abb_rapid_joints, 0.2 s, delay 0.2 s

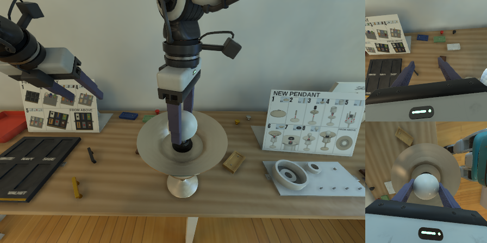R joints 146 -1 -132 85 -25 72 161, 422 1 303, 0 0 -100, -94 34 0, 78. L joints 125 62 -101 111 -96 83 54, 533 311 342, 57 6 -82, 10 -100 0, 79. Torso joints 400. Base. Head 0 39. Camera 156 0 540, 78 0 -63, 0 -100 0
T_ROB_R: MoveAbsJ [146.2,-0.7,-131.6,84.9,-25.4,72.4,161.3], vmax, fine, tool0;
T_ROB_R: g_MoveTo 77.8;
T_ROB_L: MoveAbsJ [125.4,62.2,-100.5,110.8,-95.6,82.8,53.7], vmax, fine, tool0;
T_ROB_L: g_MoveTo 79.2;
Set_torso [400.2];
Set_base [0.0,0.0,0.0];
Set_head [0.0,39.0];

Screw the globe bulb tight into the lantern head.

T_ROB_R: MoveAbsJ [146.3,-0.7,-131.5,84.8,-25.4,72.6,161.2], vmax, fine, tool0;
T_ROB_R: g_MoveTo 92.8;
Set_base [0.1,0.0,0.0];
